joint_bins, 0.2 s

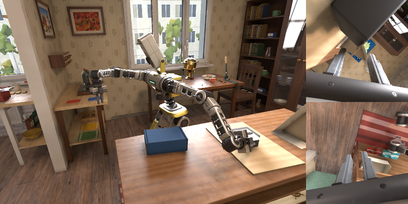R joints 103 12 -90 63 100 -98 -55, 528 -49 191, 0 0 -100, -96 -29 0, 20. L joints 22 95 -91 41 89 -100 68, -97 737 97, -96 -13 -25, -15 -51 85, 46. Torso joints 336. Base. Camera 725 1210 636, -42 -83 -36, -88 46 -4

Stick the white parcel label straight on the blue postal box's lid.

128 128 128 128 128 128 128 46 123 126 117 121 140 138 122 106 128 128 128 128
